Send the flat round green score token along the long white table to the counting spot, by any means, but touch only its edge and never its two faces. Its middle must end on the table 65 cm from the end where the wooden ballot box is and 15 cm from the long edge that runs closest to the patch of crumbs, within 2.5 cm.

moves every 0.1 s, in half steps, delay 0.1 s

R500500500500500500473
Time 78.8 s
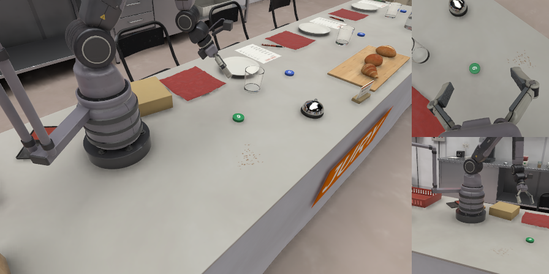C541 R521596441562578493510483402092

R500510502500500498500
R502526504502502496500
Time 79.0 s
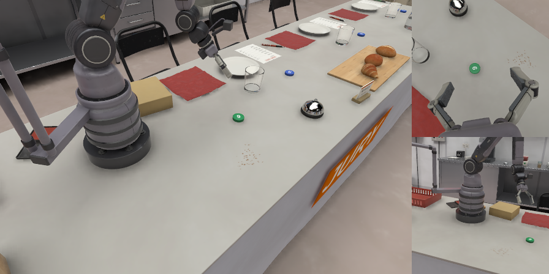C541 R521596441562578493510483402089

R505548506505504492500
R507566509507506487500
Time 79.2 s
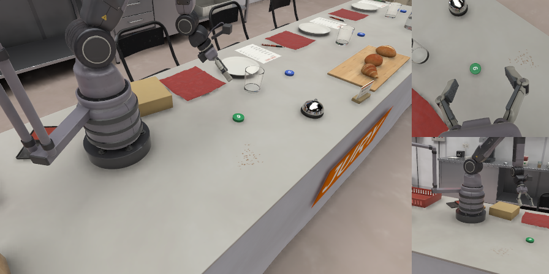C541 R521600442563577493509484402074

R509580511512506481500
R511588513514506479500
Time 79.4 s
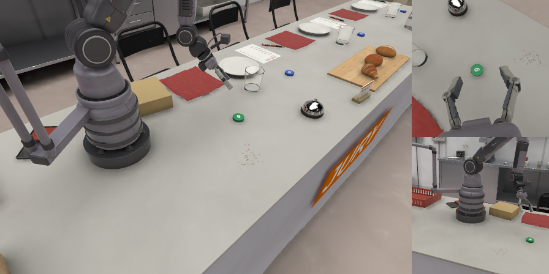C541 R522608443568573494505487401065

R515588511512506479500
R517584507512508481500
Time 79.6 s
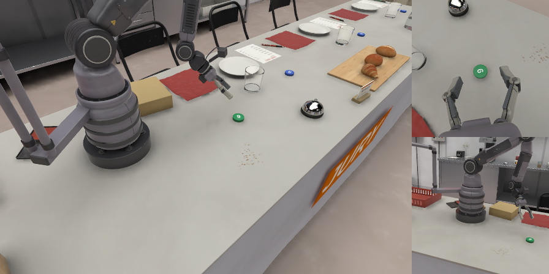C541 R523618444573568496502492400065

R520574506509508483500
R520562504507506485500
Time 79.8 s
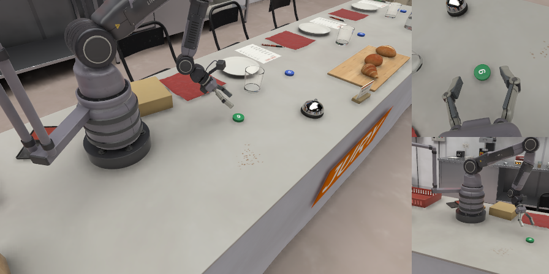C541 R525627445577563496498496400065

R518546504507504489500
R514534501504502494500
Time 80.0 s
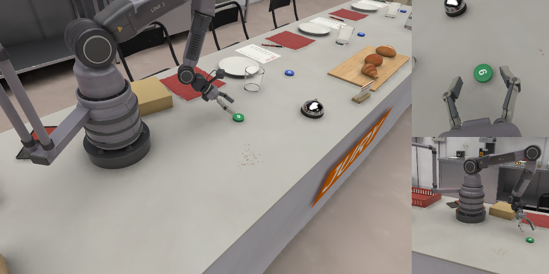C541 R527633445581559496496498400065

R510520499
R504508498500500498500
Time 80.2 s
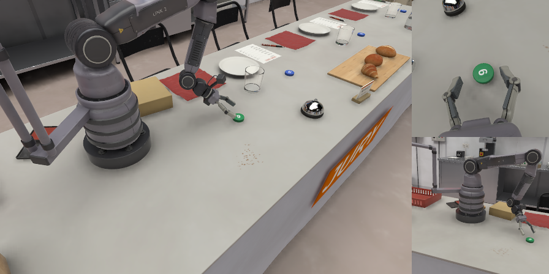C541 R529636445582558496496500400065

R500502500
hold
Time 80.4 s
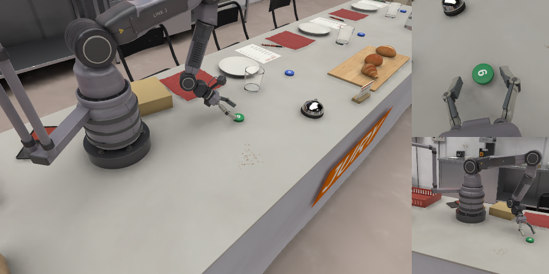C541 R529637445582557496496500400065

hold
R506506499
R514518497
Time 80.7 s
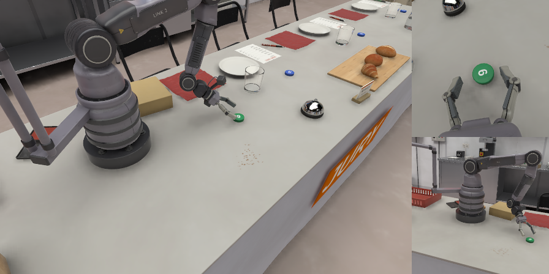C541 R529637445582557496496500400065

R518524498
R516524497500500500460
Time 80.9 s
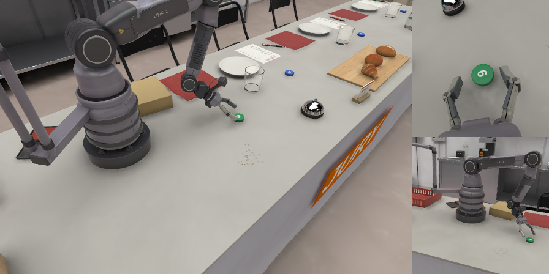C541 R531638445582557496495500400065

R510518499500500500460
R506512499500500500460
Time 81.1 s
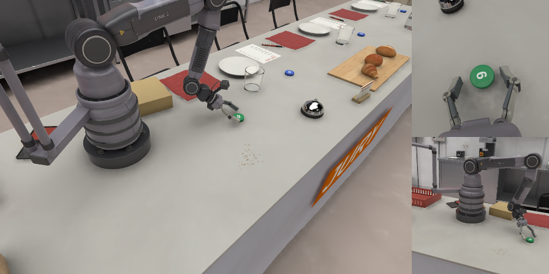C541 R533641445582557496496500400065

R504506500500500500460
R502502500500500500460
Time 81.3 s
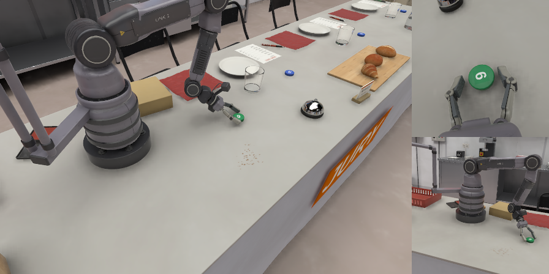C541 R533642445582557496496500400055

R500502498500500502460
R500502498500500502490
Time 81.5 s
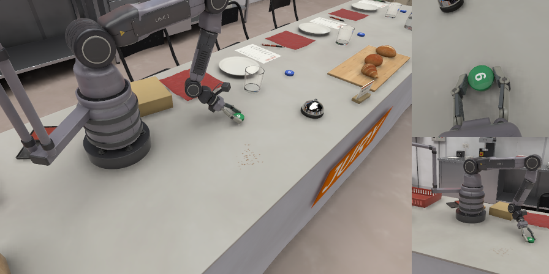C541 R534642445582557497496500400043

R500502500500500500490
R498502500500500500490
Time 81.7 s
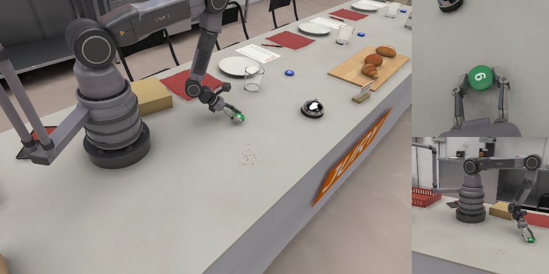C541 R534642445582557497496500400042

hold
hold
R498488500
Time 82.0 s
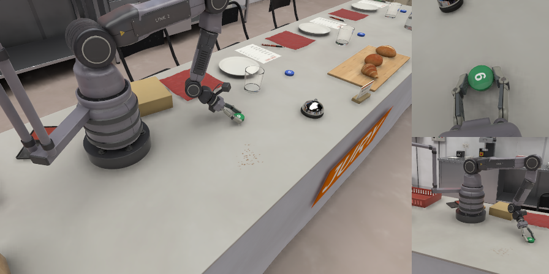C541 R534642445582557497496500400042

R496474496500502502500
R492462477500508500500
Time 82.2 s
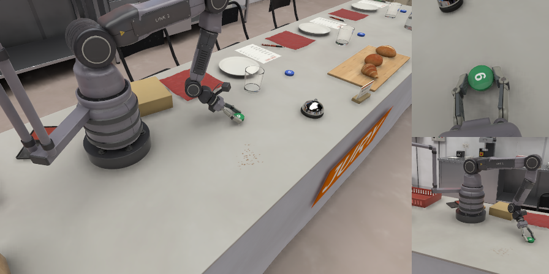C541 R533641445582557497496500400042

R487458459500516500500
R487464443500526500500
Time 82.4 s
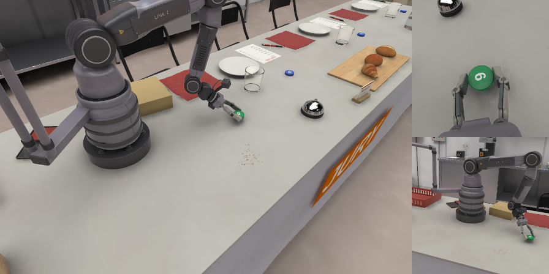C541 R533637443582557495493500400042

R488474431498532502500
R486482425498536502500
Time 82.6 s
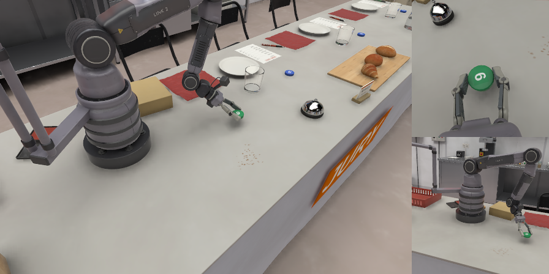C541 R531633437581558487484501401042

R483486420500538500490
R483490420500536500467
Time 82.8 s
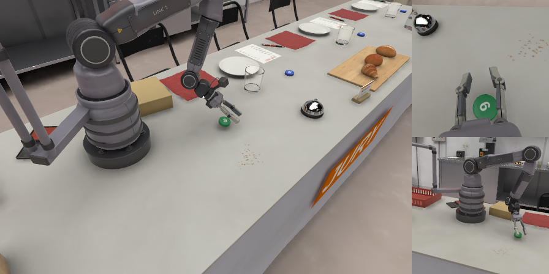C541 R530631428578558476471500404032

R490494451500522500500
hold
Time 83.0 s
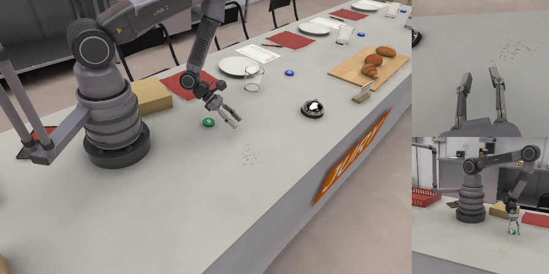C541 R528630420574558466458500409029

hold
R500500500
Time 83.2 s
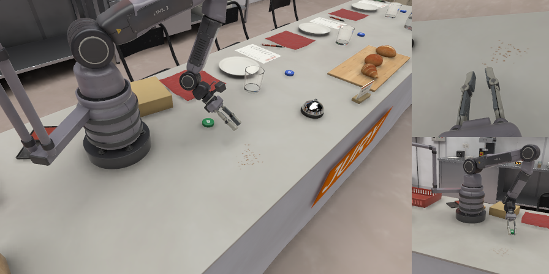C541 R527630418573558464455500411014

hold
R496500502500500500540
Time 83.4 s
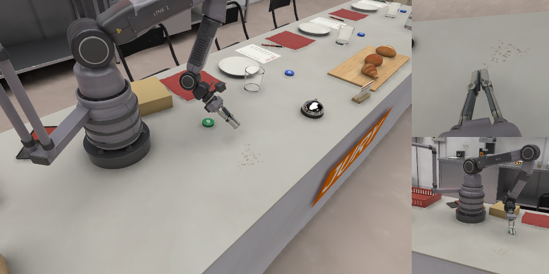C541 R527630418573558464455500410000

R485496513502496504540
R468494525501492506540
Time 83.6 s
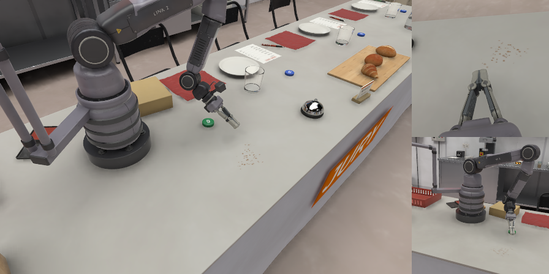C541 R527630418573558464455500411000

R450494540503490510540
R435498551505488512540
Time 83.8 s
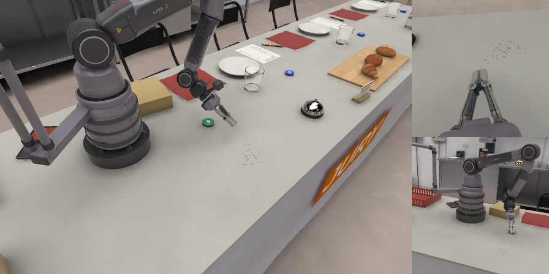C541 R524629420572560466458500409000

R429502556507486513540
R431510554505486514540
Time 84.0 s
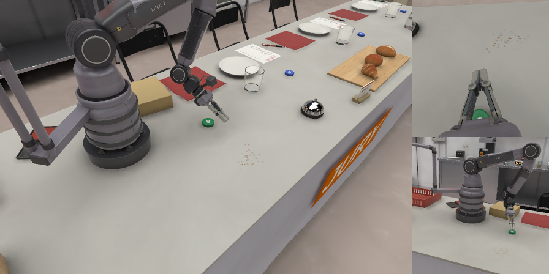C541 R517629426571564471462500407001

R442518547503488512540
R457526536503490508540
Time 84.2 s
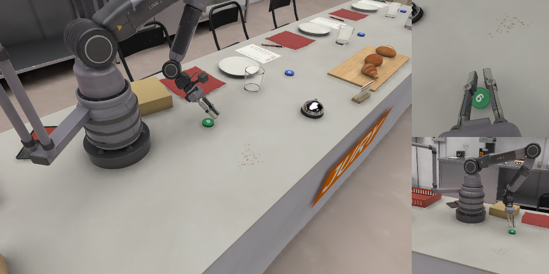C541 R509630432569568476467500405016

R478530522504496504540
R493528511
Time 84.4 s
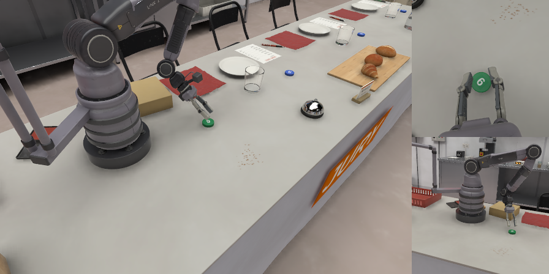C541 R504633436567571479471500404034

R500516504
R500504500500500502500
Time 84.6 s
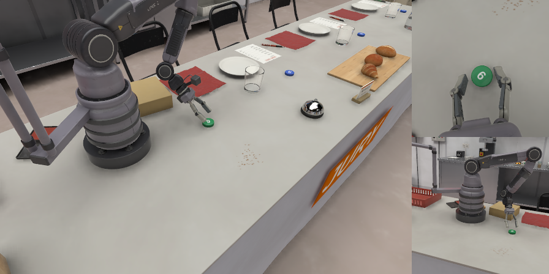C541 R503636437567572480471500404051

hold
hold
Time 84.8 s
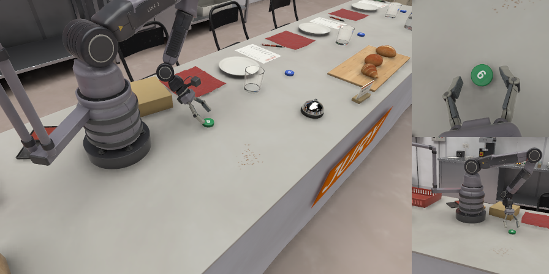C541 R503636438567572480471500404065

R506514501
R510526499
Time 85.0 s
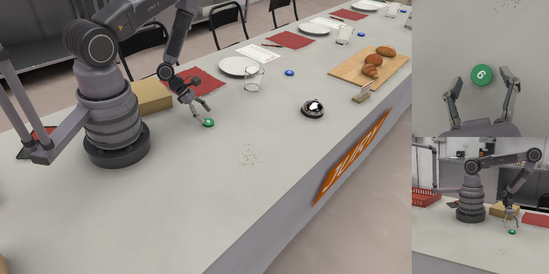C541 R503636438566572480471500404065

R510526497
R508520497500500500460
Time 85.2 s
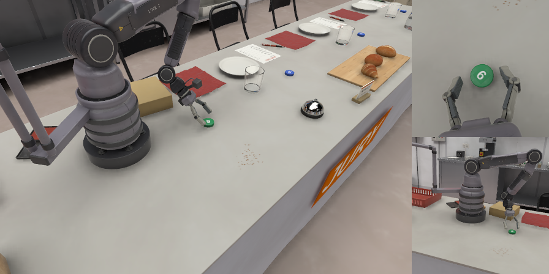C541 R504639438566572480471500404065

R506514499500500500460
R502508500500500500460
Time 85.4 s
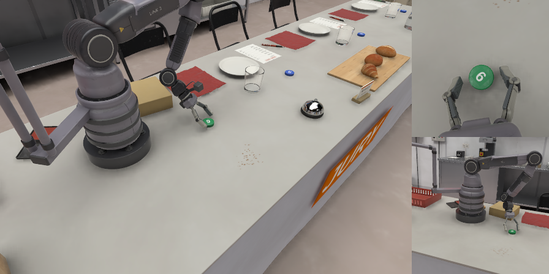C541 R505641437566572480471500404064

R502504500500500500460
R500502500500500500460
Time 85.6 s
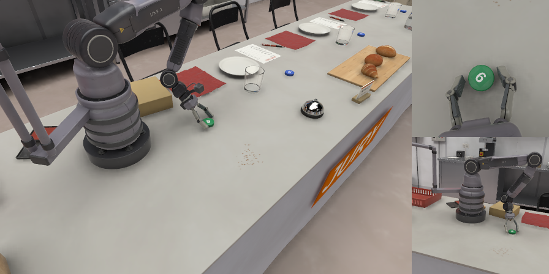C541 R505642437566572480471500404053

R500500498500500500460
R500502500500500500490
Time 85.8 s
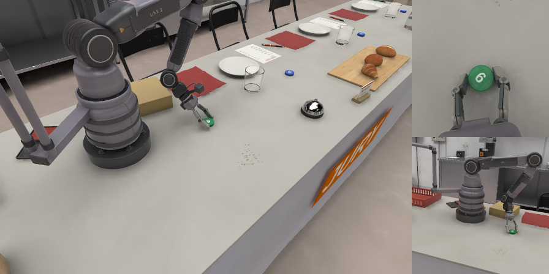C541 R506642437567572480471500404043

R500502500500500500490
R500502500500500500490
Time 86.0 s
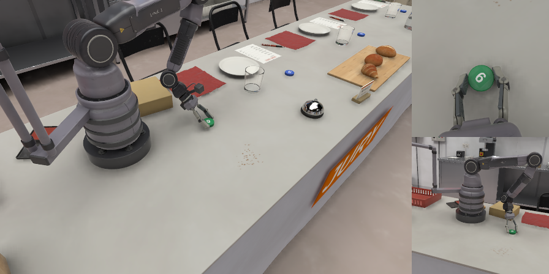C541 R506642437567572480471500404042

hold
hold
R506490504
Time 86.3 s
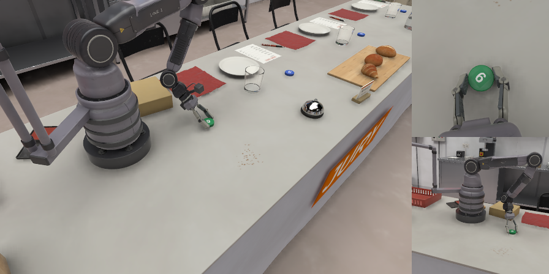C541 R506642437567572480471500404042

R514476505500502500500
R523460492500508500500
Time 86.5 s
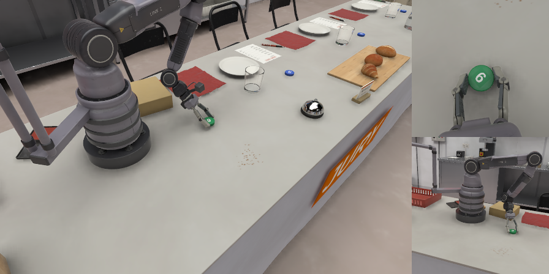C541 R506641438567572480471500404042

R528452472500514500500
R530458448500524500500
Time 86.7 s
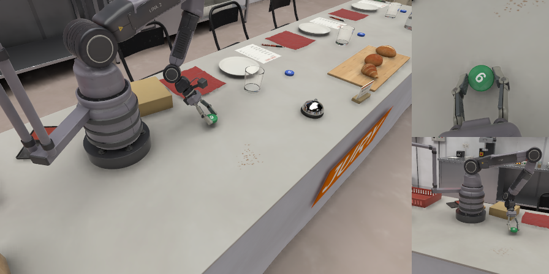C541 R509636436566572477467500406042

R532470426498532500500
R528480408498536500500
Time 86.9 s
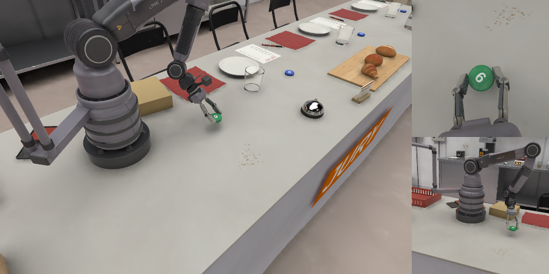C541 R513632430563572471458500409042

R521486399500538498500
R513490393500536498500
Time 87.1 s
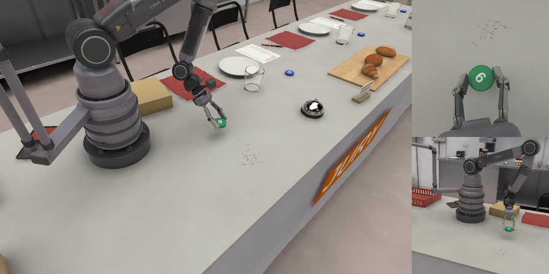C541 R516630419558572462446500416042

R507494390498534500500
R499498392498532500500
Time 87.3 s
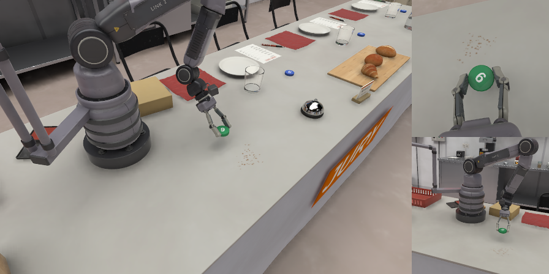C541 R517629407553571455435500424042

R491498393500530498500
R483500392500528500500
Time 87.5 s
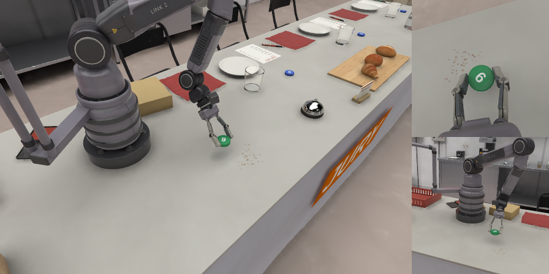C541 R517629395548571448426500432042

R477500394498528500500
R469502397498530500500
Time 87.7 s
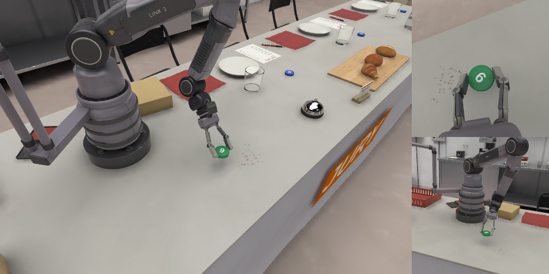C541 R515629383542571444420500441042

R462502398498530500500
R456504400498530500500
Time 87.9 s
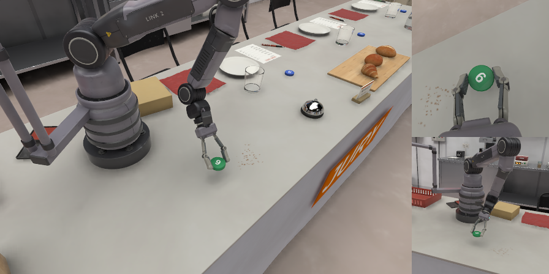C541 R511629371535571439413500450042

R450504403500530500500
R444506407500532500500
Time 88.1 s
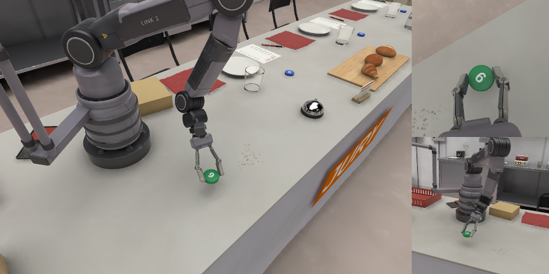C541 R506630360528571435408500460042

R437508412498534500500
R431510420498536500500
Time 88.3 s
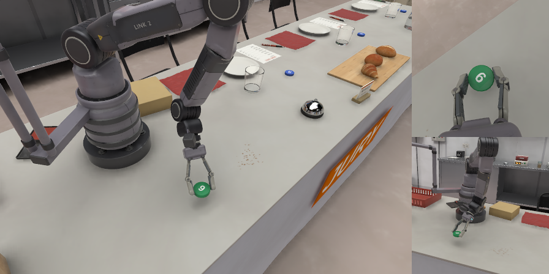C541 R500630350520571432404500472042

R428510426498538500500
R427512438498538500500
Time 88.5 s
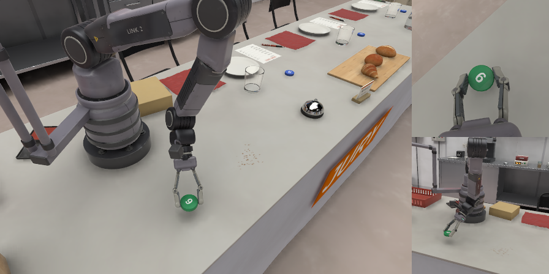C541 R492631341510570429401500485042

R428514452500534500500
R431516464500528500500
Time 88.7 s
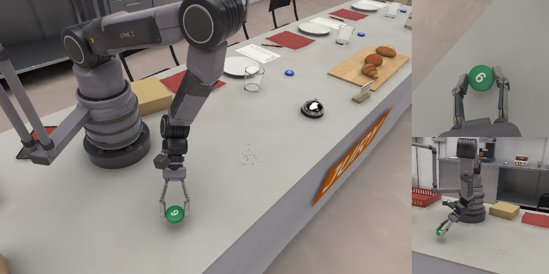C541 R484633335500570428400500499042

R436518474498520500500
R451518488498510500500
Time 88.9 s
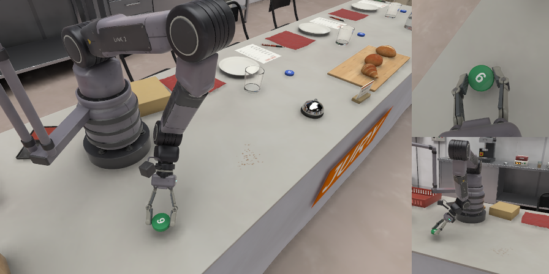C541 R476635331494570429400500509042

R466516497500504500500
R482510500
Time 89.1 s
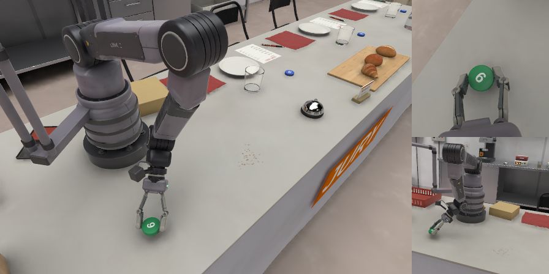C541 R472637330492569428401500512042

hold
R500500500
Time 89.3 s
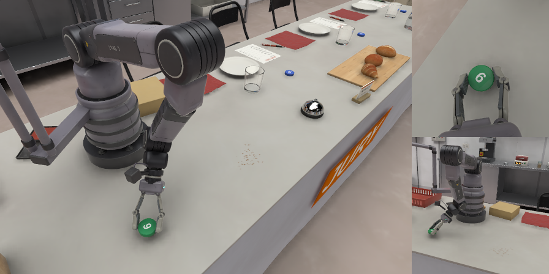C541 R470638330491569429401500512042

hold
R500502500
R500508500
R500516498
